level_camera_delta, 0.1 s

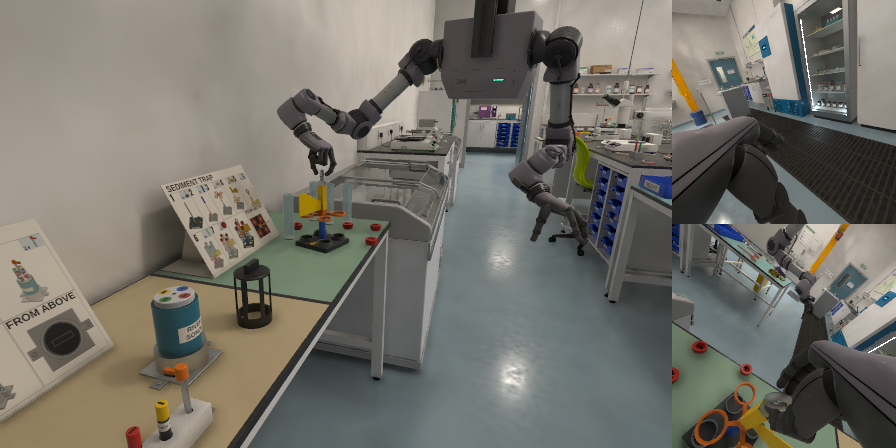R -49 220 1342, 0 100 0, 93 0 -37, 28, tips 15 27 123, 22 69 125, 5 69 125, -11 40 65, -27 38 59. L 611 353 1031, -15 89 -43, -70 21 68, 96, tips 15 12 123, 26 -105 124, 5 -106 125, -16 -106 122, -40 -102 103. Base. Camera 1284, 0 29 96, 100 0 0

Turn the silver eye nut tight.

R501504500500498500501t500498501i500500501m500500501r500500501l500500501 L500500500 B500500500
